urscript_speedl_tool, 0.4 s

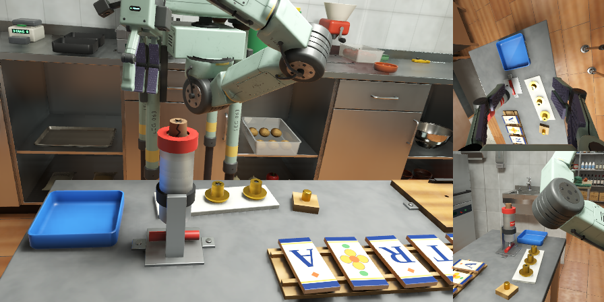R -145 166 627, -3 96 -28, 10 28 95, 85. Camera 386, 4 41 91, 100 -9 0

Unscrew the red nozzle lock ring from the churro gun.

speedl(in_tool([-0.117, -0.159, -0.004, 0.15, -0.03, 1.11]), a=5)
rq_move(74)
